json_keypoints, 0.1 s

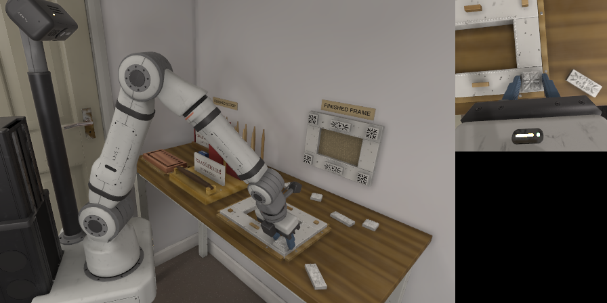R 531 -139 37, 38 17 -91, 42 -91 0, 44. Base. Camera 184 -736 564, 26 89 -36, 96 -28 2
{"arm": {"points": [485.1, -159.8, 146.1, 517.1, -110.0, 36.9, 544.0, -168.3, 37.1]}, "base": [0.0, 0.0, 0.000]}

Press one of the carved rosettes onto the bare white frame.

{"arm": {"points": [484.8, -160.1, 145.5, 515.2, -106.6, 36.4, 545.4, -171.9, 36.5]}, "base": [0.2, 0.0, 0.000]}
